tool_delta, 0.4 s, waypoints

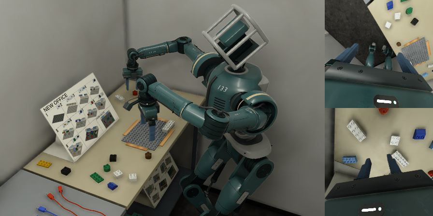R -170 987 1829, -4 100 -4, 96 5 26, 46. L -52 806 1146, 0 100 0, -32 0 95, 110. Base. Camera 1103, 0 52 85, 100 -1 0

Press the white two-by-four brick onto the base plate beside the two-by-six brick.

R507486515496500481500 L500500500 B500500500
